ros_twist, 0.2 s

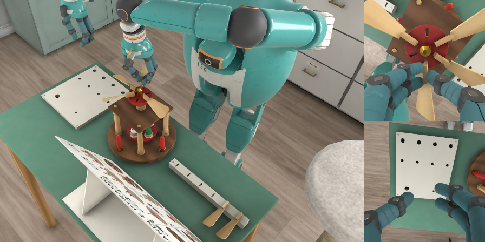R 321 -414 243, 0 0 -100, 4 100 0, 28, tips 0 -23 145, 12 22 146, -12 22 146. L 352 -140 235, -5 7 -100, 30 -95 -9, 1, tips 0 10 145, 12 -9 147, -12 -8 147. Base. Camera 1001 376 976, -58 -33 -75, -54 84 4

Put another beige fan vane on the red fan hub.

right_twist: {linear: {x: 0.000, y: 0.000, z: 0.000}, angular: {x: 0.00, y: 0.00, z: 0.00}}
right_gripper: {position: 0.028}
right_thumb: {thumb_x: 0.000, thumb_y: 0.000, thumb_z: 0.000}
right_index: {index_x: 0.000, index_y: 0.000, index_z: 0.000}
right_middle: {middle_x: 0.000, middle_y: 0.000, middle_z: 0.000}
left_twist: {linear: {x: -0.002, y: 0.003, z: -0.006}, angular: {x: 0.00, y: 0.00, z: 0.00}}
left_gripper: {position: 0.000}
left_thumb: {thumb_x: 0.000, thumb_y: 0.000, thumb_z: 0.000}
left_index: {index_x: 0.000, index_y: 0.000, index_z: 0.000}
left_middle: {middle_x: 0.000, middle_y: 0.000, middle_z: 0.000}
cmd_vel: {linear: {x: 0.000, y: 0.000}, angular: {z: 0.00}}
